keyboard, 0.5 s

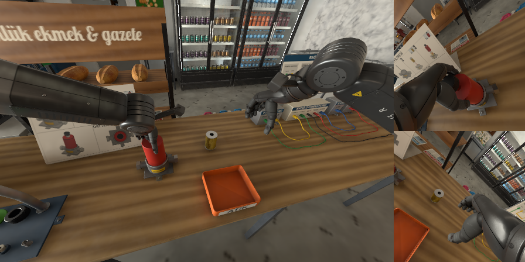R 207 254 354, 0 100 0, -31 0 95, 77, tips 15 1 124, 21 93 125, 4 93 125, -12 94 122, -27 95 107. L -157 354 347, 1 100 0, 44 0 -90, 68, tips 16 -7 125, 21 -90 125, 4 -90 125, -13 -83 122, -27 -84 109. Base. Camera 499, 1 64 77, 100 -2 0

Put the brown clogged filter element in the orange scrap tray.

R> x1 L> a1 r2 w2 q60 x15 thumb -1 1 1 middle -1 -1 1 ring 0 1 1
